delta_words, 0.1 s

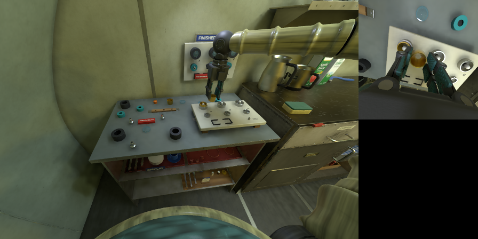R 180 308 577, -1 100 -1, 99 1 14, 37. Base. Head -8 40. Camera 437, 0 64 76, 100 0 0

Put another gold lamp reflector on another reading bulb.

R right 43 down 8 away 7 tipaway 0 close 3 B500500500
